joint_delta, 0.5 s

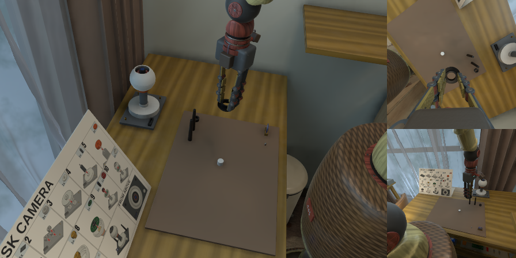R joints 31 0 41 100 0 38 -84, 435 -244 208, 0 0 -100, 79 -61 0, 32. Torso joints 272. Camera 541 537 829, -2 -72 -69, -100 -4 6

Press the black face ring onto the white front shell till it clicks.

R499630428331503606507488
